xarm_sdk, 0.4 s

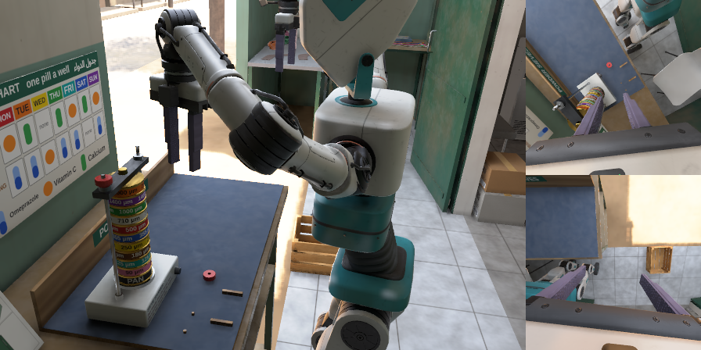R 373 -415 1279, 0 0 -100, 0 -100 0, 128. L 354 338 1226, 1 1 -100, -96 28 -1, 48. Base. Camera -65 1078 1596, 29 -86 -43, -94 -33 3
right.set_servo_cartesian([372.6, -414.7, 1278.7, -180.0, 0.0, 0.0])
right.set_gripper_position(850)
left.set_servo_cartesian([353.7, 338.3, 1225.7, -179.7, 0.7, -106.2])
left.set_gripper_position(316)
base.move(0.0, 0.0, 0.0)

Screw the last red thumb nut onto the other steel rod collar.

right.set_servo_cartesian([372.9, -414.6, 1278.9, -180.0, 0.0, 0.0])
left.set_servo_cartesian([337.5, 300.0, 1158.9, -179.8, -0.1, -67.1])
